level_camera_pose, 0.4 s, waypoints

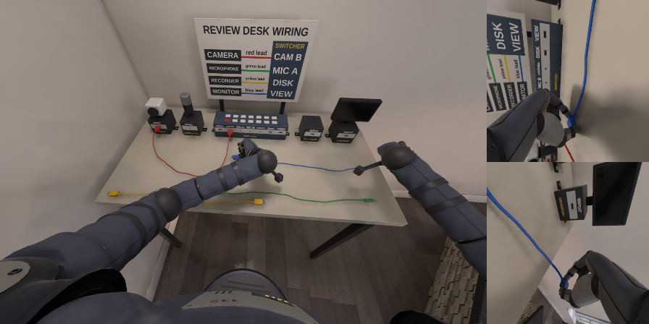R 555 517 397, 70 71 -5, 7 0 100, 7, tips 15 31 124, 15 61 126, 7 45 63, -10 43 56, -22 42 51. L -18 565 470, -67 71 24, -34 0 -94, 6, tips 15 -31 124, 16 -61 125, 7 -43 69, -10 -40 61, -21 -39 55. Camera 1428, 0 79 62, 100 0 0
R639629349570571495507500600007t500500500i500500500m500500500r500500500l500500500 L496641367433571524466500406006t500500500i500500500m500500500r500500500l500500500

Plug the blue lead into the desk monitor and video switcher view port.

R638629349570571496506500600000t502512497i502488496r500499500l501499500 L496639367434571524466500406000t501489497i502509497m500500495r500499496l500499497
